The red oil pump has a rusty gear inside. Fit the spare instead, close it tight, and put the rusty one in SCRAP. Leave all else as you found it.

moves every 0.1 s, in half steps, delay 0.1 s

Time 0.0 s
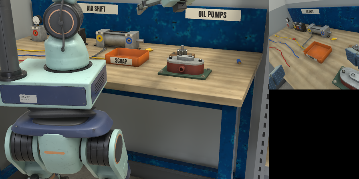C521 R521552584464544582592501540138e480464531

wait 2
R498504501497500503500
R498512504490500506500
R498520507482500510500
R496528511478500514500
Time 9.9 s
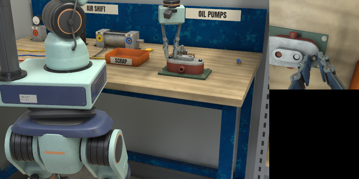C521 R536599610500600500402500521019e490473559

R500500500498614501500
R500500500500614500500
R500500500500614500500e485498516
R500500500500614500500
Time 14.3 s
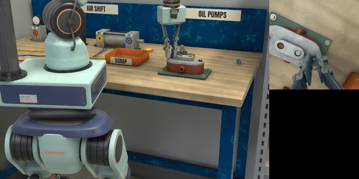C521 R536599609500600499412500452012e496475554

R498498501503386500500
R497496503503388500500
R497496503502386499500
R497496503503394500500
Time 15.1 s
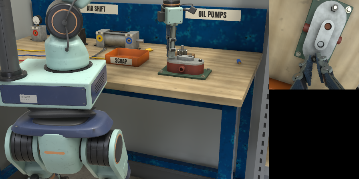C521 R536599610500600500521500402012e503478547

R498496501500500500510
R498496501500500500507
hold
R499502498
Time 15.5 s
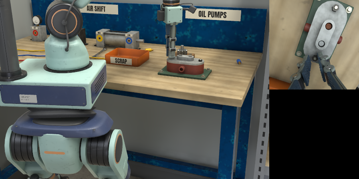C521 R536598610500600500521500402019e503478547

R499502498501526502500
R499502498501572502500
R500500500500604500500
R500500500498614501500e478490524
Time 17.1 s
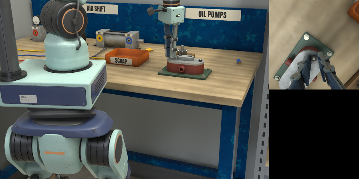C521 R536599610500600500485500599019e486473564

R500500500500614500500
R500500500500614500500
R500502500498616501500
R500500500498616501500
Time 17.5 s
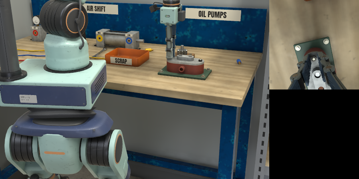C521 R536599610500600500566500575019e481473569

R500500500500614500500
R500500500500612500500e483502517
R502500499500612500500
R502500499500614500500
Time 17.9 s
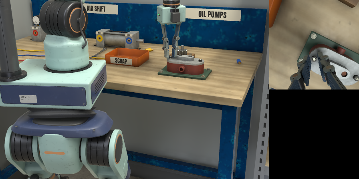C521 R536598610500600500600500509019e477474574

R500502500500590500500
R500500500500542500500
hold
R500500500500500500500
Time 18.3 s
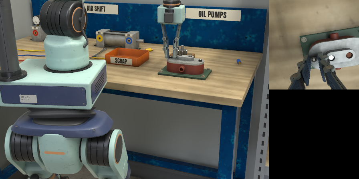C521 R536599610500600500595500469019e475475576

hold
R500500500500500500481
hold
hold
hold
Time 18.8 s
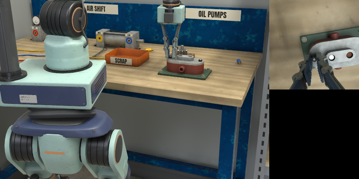C521 R536599610500600500595500469013e475475576

hold
hold
hold
hold
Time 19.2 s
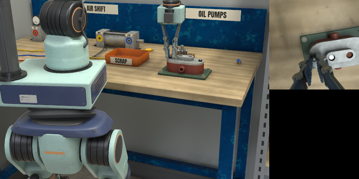C521 R536599610500600500595500469012e475475576

R500500500500474500500
R500500500499428498500
R500500500499396498500
R502500499500386500500
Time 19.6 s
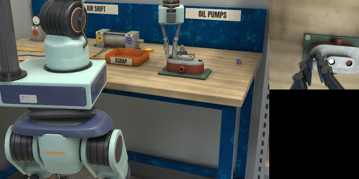C521 R536599610500600500596500527012e477474574

R502500499500386500500
R502500499500386500500
R502500499502386499500
R501500502502386499500e522496473
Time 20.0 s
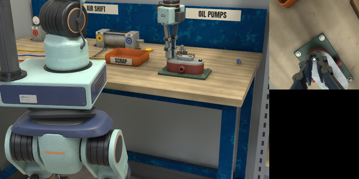C521 R536599610500600500552500585012e481473569

R501500502500384497500
R501500502502384499500
R501498502502386499500
R501498502502386499500
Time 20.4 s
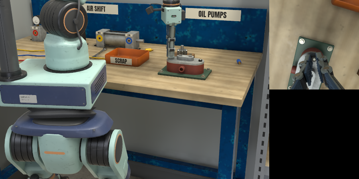C521 R536599610500600500467500594012e486473564

R501498502502386499500
R501498502502384499500
R500498503502386499500
R500498503502388499500e525502474
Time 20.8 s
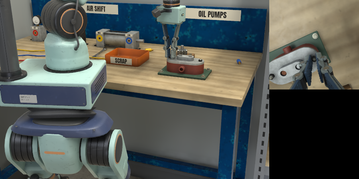C521 R536599609500600499404500526012e490473560

R500498503502384499500
R500498503502384499500
R500498503502386499500
R500498503503384500500
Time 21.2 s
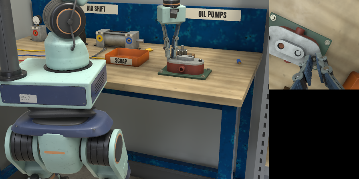C521 R536599609500600499418499443012e495475555

R498498504503384500500
R497498503503386500500
R497498503503386500500
R497498503503384500500
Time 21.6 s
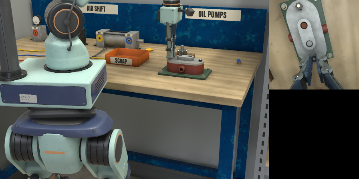C521 R536599610500600499481499402012e500477549

R497498503503412500500
R497498503503460500500
hold
hold
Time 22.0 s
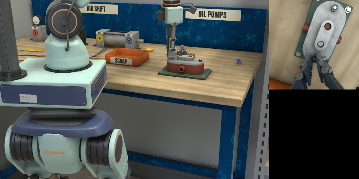C521 R536599610500600499521499402012e503478547

R498498501501500502510
R498498501500500500507
hold
hold
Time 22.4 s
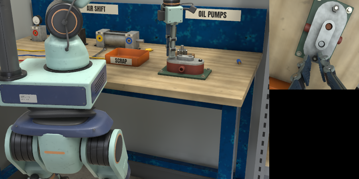C521 R536598610500600499522499402019e503478547

R499502498501510502500
R499500498501550502500
R499500498500592500500e482490516
R498500501500610500500
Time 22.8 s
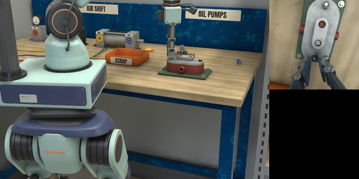C521 R536598610500600500485500401019e501476548

R500502500498612501500
R501500502498616501500
R501500502500616500500
R500500500500614500500
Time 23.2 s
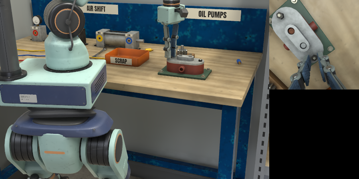C521 R536598610500600500415500448019e495474554

R499500498498614501500
R500500500498614501500
R500500500500614500500
R500500500500614500500e482498516
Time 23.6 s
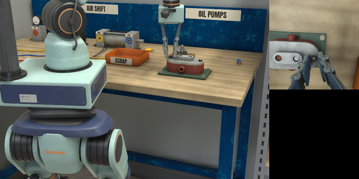C521 R536598610500600500405500533019e490473560

R500500500498612501500
R502500499500614503500
R500500500500614500500
R500500500500614500500
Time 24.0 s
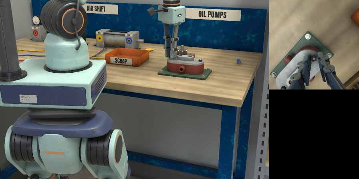C521 R536598610500600500474500597019e486473564

R500500500500614500500
R502500499500612500500
R500500500500612500500
R500500500498616501500
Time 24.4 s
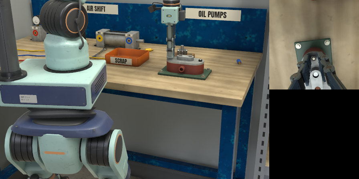C521 R536598610500600500557500582019e481473569

R500500500498614501500e486502517
R500500500500614500500
R500500500500614500500
R500502500500614500500
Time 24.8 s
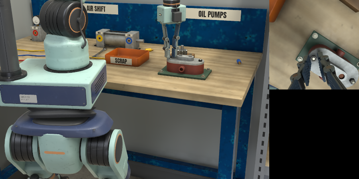C521 R536598610500600500598500520019e478474573

R500502500500606500500
R499500498500566500500
R500498500500524500500
hold
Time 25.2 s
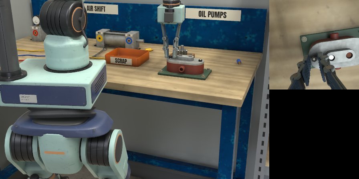C521 R536598610500600500595500469019e475475576

hold
R500500500500500500481
hold
hold
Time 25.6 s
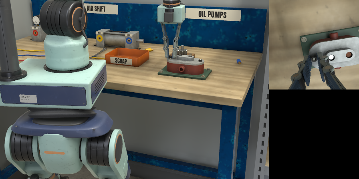C521 R536598610500600500595500469013e475475576

hold
hold
hold
R502500499500492500500
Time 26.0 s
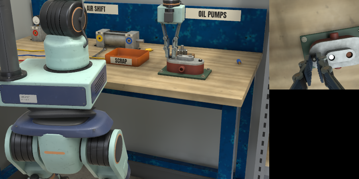C521 R536598610500600500595500470012e475475576

R502500499500452500500
R500500500500408500500
R500500500502388499500
R502500499502384499500
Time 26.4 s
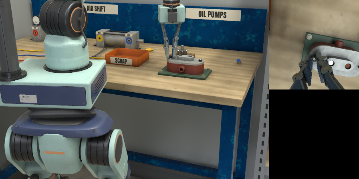C521 R536598610500600500596500527012e478474573

R502500499500386500500
R502500499500386497500
R502500499502384499500
R503500500500386500500
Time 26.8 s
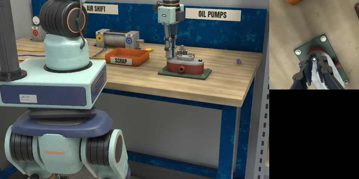C521 R536598610500600500542500591012e482473568

R503500500502386499500e523498475
R501500502502386499500
R501500502502384499500
R501500502502384499500
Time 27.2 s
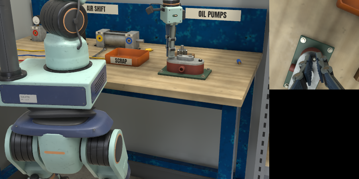C521 R536598610500600500448500585012e486473563

R501500502502386499500
R501500502502386499500
R500500503502384499500
R500500503502386499500e524504472
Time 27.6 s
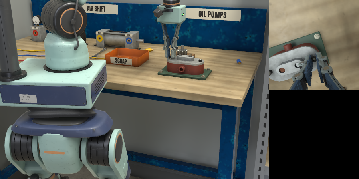C521 R536598609500600499401500515012e491473559

R500500503502386499500
R500498503503386500500
R500498503503386500500
R498498504502386499500
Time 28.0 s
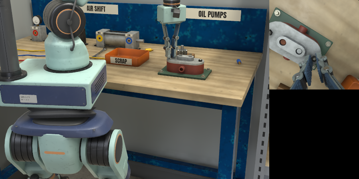C521 R536598609500600499418499442012e496475554

R498498504502386499500
R497498503503386500500
R497498503503384500500
R497498503503392500500
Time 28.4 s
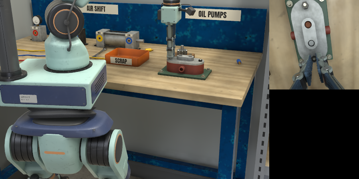C521 R536598610500600499492499400012e501477549

R497498503503434500500
hold
hold
R497498503501500502500
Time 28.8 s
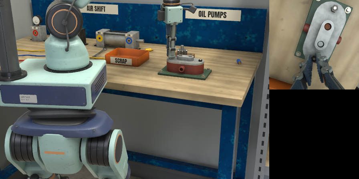C521 R536598610500600499521499402012e503478547

hold
hold
R497498503501502502510
R497498503501502502507
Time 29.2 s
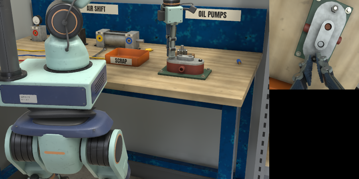C521 R536598610500600500522500402014e503478547

hold
R500502497
R500502497500508500500
R499500498500548500500
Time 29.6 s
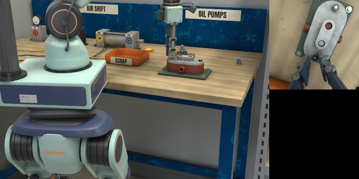C521 R536598610500600500514500401021e502478547

R500500500500592500500e482490516
R500500500498612501500
R500500500498614501500
R500500500500614500500
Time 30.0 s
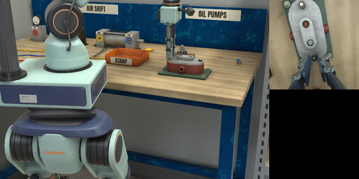C521 R536598610500600500445500417019e498475551

R500500500500614500500
R500500500498614501500
R500500500498614501500
R500500500498614501500
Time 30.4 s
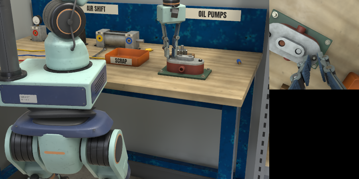C521 R536598610500600500401500489019e492474557

R500500500500614500500
R500500500500614500500
R500500500500614500500e485498516
R500500500500614500500
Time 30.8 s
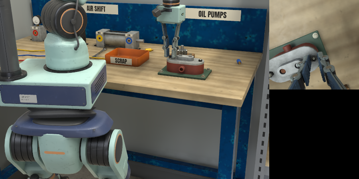C521 R536598610500600500436500577019e488473561

R502500499501614502500
R500500500501614502500
R500500500498614501500
R500500500498614501500
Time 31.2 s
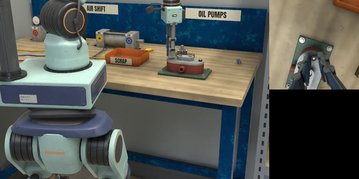C521 R536598610500600500506500600019e484473566

R500502500500614500500
R500502500500614500500
R500500500500614500500
R500500500500612500500e486502517
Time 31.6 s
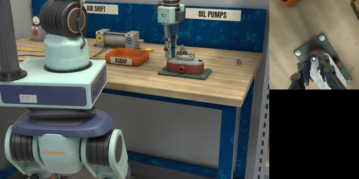C521 R536598610500600500581500559019e479473571

R500500500500612500500
R502500499500614500500
R500500500501606502500
R500500500501564502500
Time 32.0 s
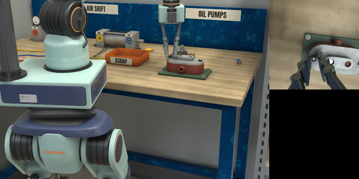C521 R536598610500600501596500473019e475474575

R500500500500522500500
hold
hold
R502500499500498500481
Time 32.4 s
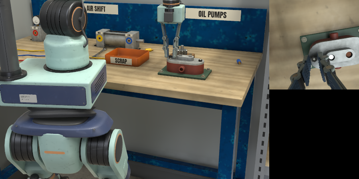C521 R536598610500600500595500469019e475474576

hold
R500500500
hold
hold
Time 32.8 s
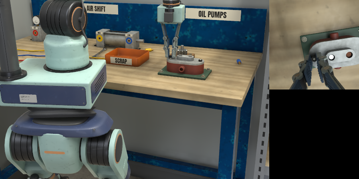C521 R536598610500600500595500470012e475474576

hold
R500500500500494500500
R500500500500456500500
R500498500500414500500
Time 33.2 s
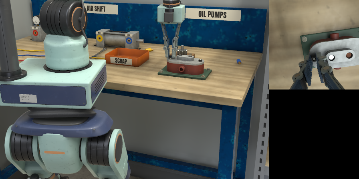C521 R536598610500600500599500483012e476474575

R500498500500396500500
R500498500500392500500
R500498500502392499500
R500498500502394499500
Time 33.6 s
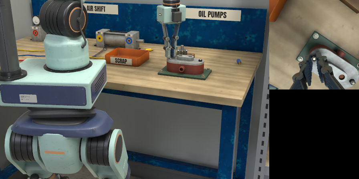C521 R536598610500600500580500560012e480473571

R501498502500394497500
R501498502502392499500
R501498502502394499500
R501498502502394499500e520500475
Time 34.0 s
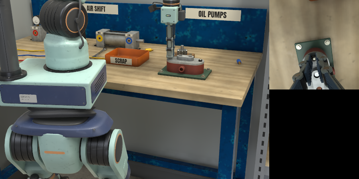C521 R536598610500600500501500600012e483473567

R501498502502392499500
R501498502502394499500
R501498502502392499500
R501498502502392499500
